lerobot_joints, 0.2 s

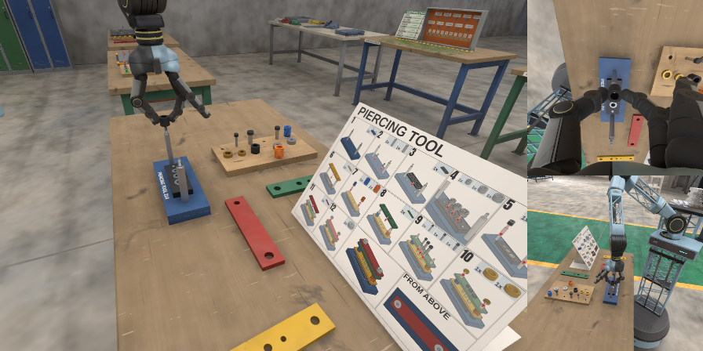R joints 60 57 57 124 106 -47 -74, 568 -137 182, 0 -1 -100, 51 -86 0, 19, tips 0 -23 176, 30 107 171, 0 19 178, -30 107 171. Torso joints 734. Base. Camera -144 -483 471, 84 9 -54, 11 -99 1
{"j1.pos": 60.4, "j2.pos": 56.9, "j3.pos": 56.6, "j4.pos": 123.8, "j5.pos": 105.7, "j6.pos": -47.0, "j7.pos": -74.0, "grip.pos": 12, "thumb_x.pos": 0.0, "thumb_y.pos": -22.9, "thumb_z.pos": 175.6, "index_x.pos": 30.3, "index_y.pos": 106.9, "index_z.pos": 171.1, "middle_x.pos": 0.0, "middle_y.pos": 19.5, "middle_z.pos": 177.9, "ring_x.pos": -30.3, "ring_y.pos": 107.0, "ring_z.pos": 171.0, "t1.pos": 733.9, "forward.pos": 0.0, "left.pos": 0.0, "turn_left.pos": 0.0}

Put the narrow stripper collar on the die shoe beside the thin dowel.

{"j1.pos": 60.7, "j2.pos": 57.0, "j3.pos": 56.6, "j4.pos": 123.9, "j5.pos": 105.6, "j6.pos": -46.5, "j7.pos": -74.1, "grip.pos": 3, "thumb_x.pos": 0.0, "thumb_y.pos": -16.0, "thumb_z.pos": 173.1, "index_x.pos": 30.3, "index_y.pos": 106.9, "index_z.pos": 171.0, "middle_x.pos": 0.0, "middle_y.pos": 7.3, "middle_z.pos": 173.4, "ring_x.pos": -30.3, "ring_y.pos": 107.0, "ring_z.pos": 170.9, "t1.pos": 733.9, "forward.pos": 0.1, "left.pos": 0.0, "turn_left.pos": 0.0}
